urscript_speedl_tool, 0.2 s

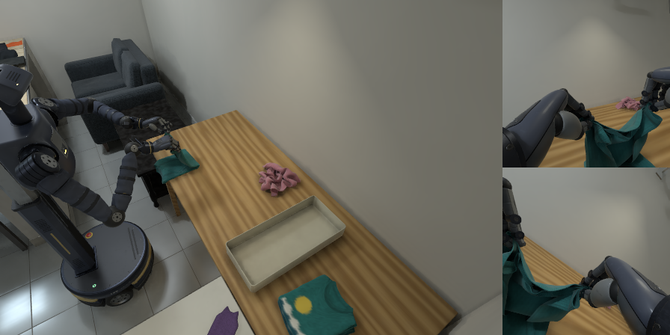R -389 908 1089, 52 79 33, 67 -61 42, 0, tips 15 39 125, 22 52 126, 2 47 125, -12 47 122, -27 49 110. L -471 909 1228, 74 60 -29, -66 62 -42, 0, tips 13 -43 123, 22 -50 126, 3 -49 127, -12 -47 122, -28 -85 110. Base. Camera 1896, 0 69 72, 100 0 0

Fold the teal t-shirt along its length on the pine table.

speedl(in_tool([-0.001, 0.079, 0.002, 0.28, -0.01, 0.00]), a=5) # right
rq_move(255) # right
set_thumb([0.000, 0.000, 0.000]) # right
set_index([0.000, 0.000, 0.000]) # right
set_middle([0.000, 0.000, 0.000]) # right
set_ring([0.000, 0.000, 0.000]) # right
set_little([0.000, 0.000, 0.000]) # right
speedl(in_tool([0.000, -0.078, 0.002, -0.21, 0.00, -0.18]), a=5) # left
rq_move(255) # left
set_thumb([0.000, 0.000, 0.000]) # left
set_index([0.000, 0.000, 0.000]) # left
set_middle([0.000, 0.000, 0.000]) # left
set_ring([0.000, 0.000, 0.000]) # left
set_little([0.000, 0.000, 0.000]) # left
set_base([0.000, 0.000, 0.00])
